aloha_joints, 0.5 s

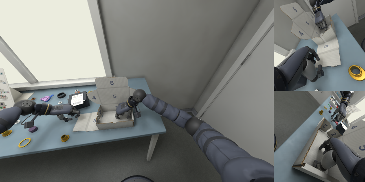R joints 51 18 -58 94 67 -72 -31, 490 46 17, 8 0 -100, 2 100 0, 27, tips 14 19 124, 14 78 125, 6 44 73, -10 40 65, -21 39 58. L joints 46 72 -55 88 122 -59 -70, 501 352 40, 6 -16 -98, -38 91 -18, 7, tips 17 -31 107, 18 -63 108, 6 -44 74, -10 -40 66, -22 -39 60. Torso joints 629. Base. Camera 131 -8 550, 76 -8 -65, -10 -99 0
[0.810, 1.262, -0.965, 1.543, 2.131, -1.038, -1.218, 0.07, 0.017, -0.031, 0.107, 0.018, -0.063, 0.108, 0.006, -0.044, 0.074, -0.010, -0.040, 0.066, -0.022, -0.039, 0.060, 0.888, 0.317, -1.020, 1.640, 1.176, -1.252, -0.536, 0.28, 0.014, 0.019, 0.124, 0.014, 0.078, 0.125, 0.006, 0.044, 0.073, -0.010, 0.040, 0.065, -0.021, 0.039, 0.058, 0.629, 0.000, 0.000, 0.000]

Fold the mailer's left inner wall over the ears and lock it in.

[0.788, 1.238, -0.970, 1.514, 2.126, -1.023, -1.247, 0.07, 0.017, -0.031, 0.107, 0.018, -0.063, 0.108, 0.006, -0.044, 0.074, -0.010, -0.041, 0.067, -0.021, -0.040, 0.060, 0.883, 0.314, -1.035, 1.616, 1.165, -1.256, -0.544, 0.31, 0.015, 0.016, 0.124, 0.015, 0.077, 0.125, 0.006, 0.044, 0.073, -0.010, 0.041, 0.064, -0.021, 0.039, 0.058, 0.628, 0.000, 0.000, 0.000]
